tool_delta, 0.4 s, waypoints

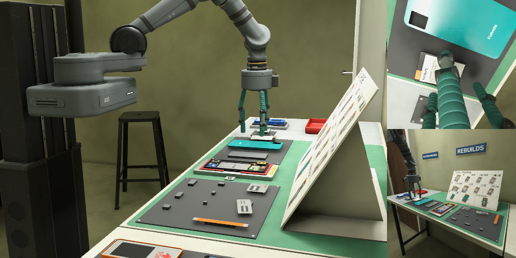R 202 320 1397, 0 100 0, -72 0 -69, 75. Base. Camera 358, -1 22 98, 100 3 0

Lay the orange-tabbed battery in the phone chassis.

R500500515501500500500 B500500500
